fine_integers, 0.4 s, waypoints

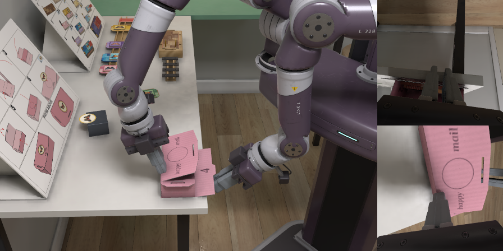R 431 -212 60, -25 20 -95, -75 58 32, 0. L 323 -132 -3, 43 -55 -72, 79 61 0, 13. Base. Camera 874 397 726, -53 -61 -59, -76 65 1
43099,-21208,5975,12980,-26680,-4420,0,32338,-13161,-327,10627,21657,-4318,1346,0,0,0

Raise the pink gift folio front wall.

43032,-21226,5460,12970,-26668,-4352,27,33353,-13745,2242,10629,21640,-4335,1343,-2,-3,0
